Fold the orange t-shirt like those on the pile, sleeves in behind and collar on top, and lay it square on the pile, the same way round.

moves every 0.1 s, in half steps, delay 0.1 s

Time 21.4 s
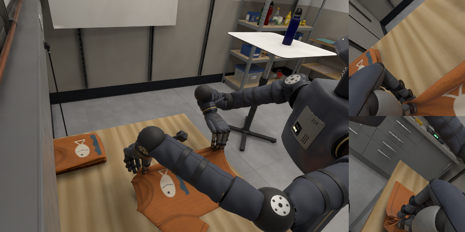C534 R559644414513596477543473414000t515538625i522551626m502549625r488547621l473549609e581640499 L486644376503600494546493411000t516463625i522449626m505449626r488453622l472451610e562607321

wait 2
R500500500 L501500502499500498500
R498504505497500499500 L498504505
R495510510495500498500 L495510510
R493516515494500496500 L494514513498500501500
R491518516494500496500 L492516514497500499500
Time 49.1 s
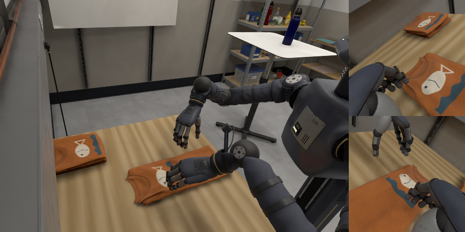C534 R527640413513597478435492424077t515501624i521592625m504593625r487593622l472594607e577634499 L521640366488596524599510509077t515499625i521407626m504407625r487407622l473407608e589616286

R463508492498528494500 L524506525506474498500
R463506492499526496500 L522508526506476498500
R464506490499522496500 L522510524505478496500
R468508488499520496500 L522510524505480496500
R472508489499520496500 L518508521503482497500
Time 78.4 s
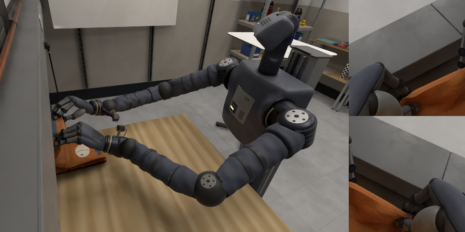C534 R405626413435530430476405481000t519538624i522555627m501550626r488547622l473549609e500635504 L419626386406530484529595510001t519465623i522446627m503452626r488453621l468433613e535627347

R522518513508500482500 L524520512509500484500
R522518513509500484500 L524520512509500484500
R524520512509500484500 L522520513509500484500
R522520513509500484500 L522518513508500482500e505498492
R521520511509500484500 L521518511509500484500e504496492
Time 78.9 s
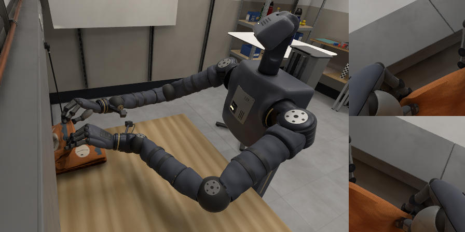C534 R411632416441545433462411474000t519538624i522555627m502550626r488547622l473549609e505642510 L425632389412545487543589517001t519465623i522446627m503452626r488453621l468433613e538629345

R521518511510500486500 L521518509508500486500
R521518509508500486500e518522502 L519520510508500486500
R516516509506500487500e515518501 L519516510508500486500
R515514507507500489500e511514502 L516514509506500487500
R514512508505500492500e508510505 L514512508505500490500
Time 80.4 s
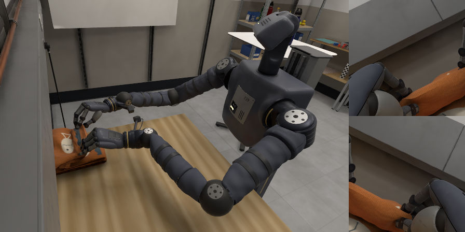C534 R419640421452563439445424465000t519538624i522555627m502550626r488547622l473549609e511649512 L434640394423563493559576526001t519465624i522446627m503452626r488453621l468433613e540629342

R511508507504500492500 L511508507505500492500
R511510507505500490500 L513508506505500492500
R514510508505500490500 L515512507505500490500
R514510508507500489500 L515510507505500490500
R515510507507500489500 L514510508507500489500
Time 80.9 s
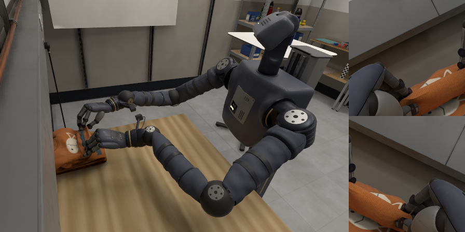C534 R422643423457569442440430462000t519538624i522555627m502550626r488547622l473549609e512650513 L437643395428569496565570529001t519465624i522446627m503452626r488453621l468433613e540630342

R514508508507500489500 L514510508507500489500
R514510508507498489500 L514510508507500489500
R514508508505498490500 L514508508507500489500
R514506508505500492500 L513506506505500490500
R513506506505500492500 L511506507505500490500e499492496
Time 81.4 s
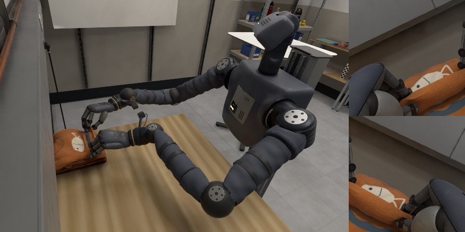C534 R426646425464576445433438458000t519538624i522555627m502549625r488547622l473549609e513649516 L441646398435576500571562533001t519465624i522446627m503452626r488453621l468433613e540630342

R510504503504500492500 L510506505504500492500
R505504502502500495500
hold
R500500500
hold
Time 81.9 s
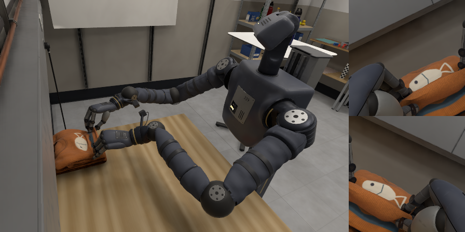C534 R428647426468579448430443457000t519538624i522555627m502549625r488547622l473549609e513649517 L443647399438579502574558534001t519465624i522446627m503452626r488453621l468433613e540629342

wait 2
R503500501 L503502501501500497500
R503500503501500497500 L503502503503500497500
R505500502 L506500504503500497500
R505500502503500497500 L506500504
R506500504503500497500 L506502504501500497500
R505500502501500497500 L505502502502500495500
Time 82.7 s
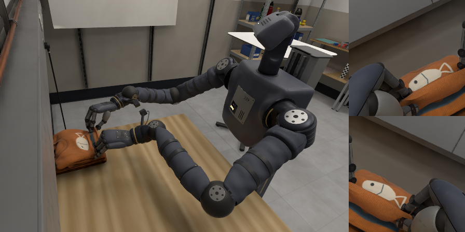C534 R429647426469580448429444456000t519538624i522555627m502549625r488547622l473549609e513649517 L444647399440580503575556535001t519465624i522446627m503452626r488453621l468433613e540629341

hold
hold
R500500500 L501502502500500500500
hold
hold
L500502500
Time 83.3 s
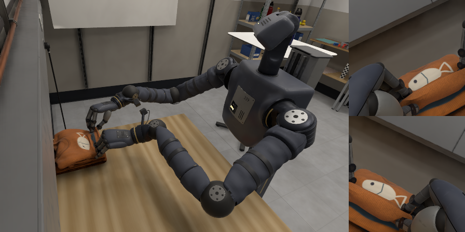C534 R430647427470580449429445456000t519538624i522555627m502549625r488547622l473549609e513649517 L445647400441581503576554535001t519465624i522446627m503452626r488453621l468433613e540629342

R498500501 L497502499
R496500500 L495502498
R494502496 L495502498
R492502495 L492502496
R492502495 L492502495
R492502495 L489502493
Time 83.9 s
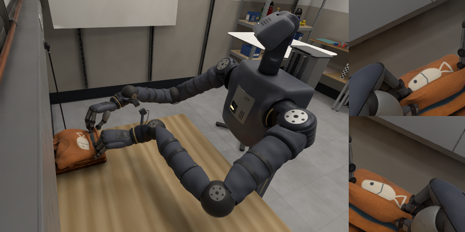C534 R429647426470580449429445456000t519538624i522555627m502549625r488547622l473549609e512648517 L444647399441581503576554535001t519465624i522446627m503452626r488453621l468433613e540629342

R492502495 L489502493
L492502495
R497500497
hold
hold
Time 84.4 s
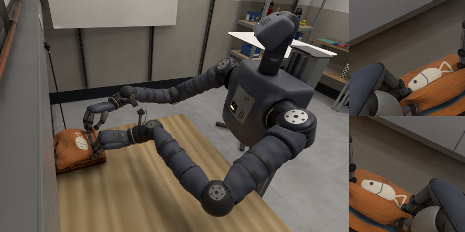C534 R427647425470580449429445456000t519538624i522555627m502549625r488547622l473549609e511648515 L442647398441581503576554535001t519465624i522446627m503452626r488453621l468433613e540629342

hold
hold
hold
R497504499
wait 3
R500500500503500497500t503542474i496469484m503489493r500501500l499501500 L500502500501500497500t497485497i498511495m501495498r500489501l505508496
R503498501504500494500t500524488i498486494m502502498r498513503l496511503 L503500501502500495500t494507501i499486498m501480499r499483501l504500496
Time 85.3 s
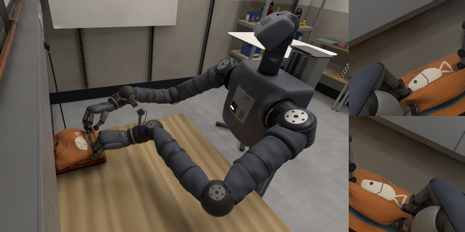C534 R427647425470581449429446456000t519538624i522555627m502549625r488547622l473549609e511648515 L442647398441581503576554535001t519465624i522446627m503452626r488453621l468433613e540629342

R503498501504500492500t496489501i500519502m500527502r497532503l496530502 L503498501504500494500t493518500i499477496m502470496r499476501l503489497
R505498502502500495500t495465501i499531500m498538501r499540500l501538499 L503496503504500494500t494531498i499466494m504467495r500478500l500480500
R505496502502500495500t495458500i499535497m500533500r501527498l503530496 L505496502502500495500t499531499i500468498m501477500r501477500l498476499
R505496502504500494500t498470499m500519498r503512498l503514496 L506498504502500495500t501524499i500482501m499484502r501483500l501483498
R503500503504500492500i500510498m500508498r502508498l502507497 L503498503504500494500t502512500i501495503m498493503r500485499
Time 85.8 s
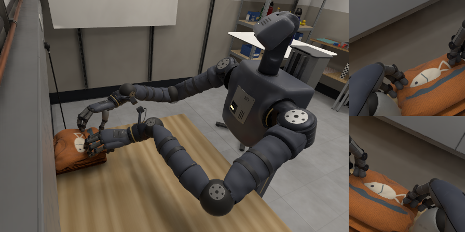C534 R429647426475584451426451454067t515506625i521588626m504588626r486587623l471589609e510646515 L443646399445584505579549537071t513495624i520408623m506412623r487418622l471413610e540628342

R503496503502500495500t500498500i500502500 L503496503504500494500t502501500m499497501l502496499
R505494502502500495500m500501500 L505496502504500494500t501498501l500497499
R507494502504500494500t500502500l500501500 L506496504502500493500i500501500l499497499
R505496502504500494500 L505496502502500493500i500501500
R503498503504500494500 L505498502502500495500t500499500l500499500
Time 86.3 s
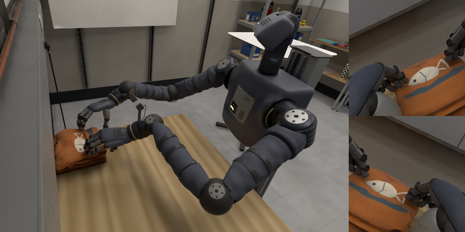C534 R430646426480586454423457453077t515500625i521593626m504593625r488593622l473595607e509645515 L445646400451587508582543538078t515500624i521407625m504407625r487407621l472406607e539627342

R503498503502500495500 L504498500504500494500e499490496
R505498502502500495500 L504496500504500494500
R505498502504500494500 L505496502502500495500
R505498502504500494500 L505498502502500495500
R505496502502500495500 L505498502504500494500
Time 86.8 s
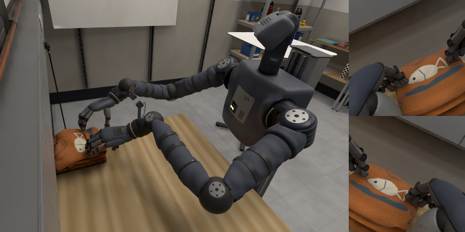C534 R431645427484589457421462451077t515501624i521593626m504593625r488594622l473594607e507643515 L446645400455589510584538539077t515499624i521407625m504407625r487407621l473406608e538625342

R505498502502500495500 L505498502504500494500
R505498502502500495500 L505498502502500495500
R505498502504500494500 L505496502502500495500
R505496502504500494500 L506496504502500495500
R505496502502500495500 L506496504502500495500
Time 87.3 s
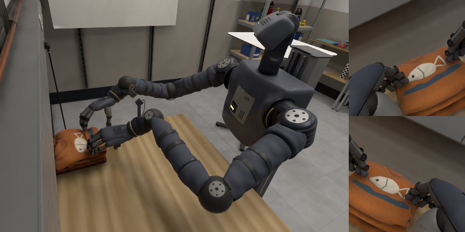C534 R433645428489591460419468450077t515501624i521593626m504593625r488594622l473594607e506641515 L448645401460591513586532541077t515499624i521407625m504407625r487407621l473407608e538624342

R505498502502500495500 L505498502502500495500
R505498502502500495500 L505498502502500495500
R505498502502500495500 L503498503504500494500
R506498504502500495500 L503496503504500494500
R506496504504500494500 L505496502502500495500
